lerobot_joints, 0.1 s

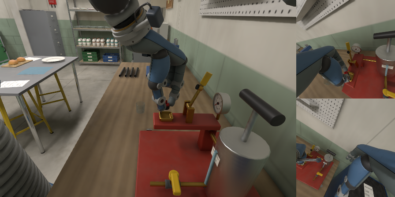R joints 149 7 1 99 -16 -13 9, 772 -312 467, 0 0 -100, 100 0 0, 154, tips 26 -17 196, 37 167 199, 7 168 200, -22 168 194. L joints 108 -14 33 65 97 58 -56, 818 -18 203, 6 -6 -100, -71 -71 0, 5, tips 26 -54 198, 30 -96 200, 11 -72 101, -19 -69 90. Torso joints 492. Camera 756 -431 437, 1 88 -48, 100 0 2
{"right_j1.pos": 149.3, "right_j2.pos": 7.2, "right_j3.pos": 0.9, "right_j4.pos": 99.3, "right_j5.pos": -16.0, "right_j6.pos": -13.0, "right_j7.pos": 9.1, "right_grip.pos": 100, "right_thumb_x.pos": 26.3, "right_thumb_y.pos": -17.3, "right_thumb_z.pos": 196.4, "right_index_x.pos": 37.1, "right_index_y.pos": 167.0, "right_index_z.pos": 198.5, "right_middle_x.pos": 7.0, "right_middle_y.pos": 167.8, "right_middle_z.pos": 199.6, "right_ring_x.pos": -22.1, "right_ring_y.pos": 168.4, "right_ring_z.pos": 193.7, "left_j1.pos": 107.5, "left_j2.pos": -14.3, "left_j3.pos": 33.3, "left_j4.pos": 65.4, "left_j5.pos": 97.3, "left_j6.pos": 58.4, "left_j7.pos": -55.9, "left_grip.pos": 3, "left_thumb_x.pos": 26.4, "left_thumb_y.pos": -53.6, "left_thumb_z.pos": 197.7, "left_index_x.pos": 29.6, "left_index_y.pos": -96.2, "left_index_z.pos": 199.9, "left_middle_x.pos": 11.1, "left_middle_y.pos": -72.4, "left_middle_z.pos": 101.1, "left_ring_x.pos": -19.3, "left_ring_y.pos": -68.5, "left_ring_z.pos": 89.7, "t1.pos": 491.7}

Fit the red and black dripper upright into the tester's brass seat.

{"right_j1.pos": 149.3, "right_j2.pos": 7.3, "right_j3.pos": 0.9, "right_j4.pos": 99.3, "right_j5.pos": -16.0, "right_j6.pos": -13.0, "right_j7.pos": 9.1, "right_grip.pos": 100, "right_thumb_x.pos": 26.3, "right_thumb_y.pos": -17.3, "right_thumb_z.pos": 196.4, "right_index_x.pos": 37.1, "right_index_y.pos": 167.0, "right_index_z.pos": 198.5, "right_middle_x.pos": 7.0, "right_middle_y.pos": 167.8, "right_middle_z.pos": 199.6, "right_ring_x.pos": -22.1, "right_ring_y.pos": 168.4, "right_ring_z.pos": 193.7, "left_j1.pos": 107.1, "left_j2.pos": -13.6, "left_j3.pos": 34.3, "left_j4.pos": 65.8, "left_j5.pos": 96.0, "left_j6.pos": 58.5, "left_j7.pos": -55.3, "left_grip.pos": 0, "left_thumb_x.pos": 27.4, "left_thumb_y.pos": -64.6, "left_thumb_z.pos": 194.5, "left_index_x.pos": 30.9, "left_index_y.pos": -86.2, "left_index_z.pos": 197.0, "left_middle_x.pos": 11.1, "left_middle_y.pos": -71.8, "left_middle_z.pos": 101.6, "left_ring_x.pos": -18.9, "left_ring_y.pos": -68.2, "left_ring_z.pos": 89.9, "t1.pos": 492.1}
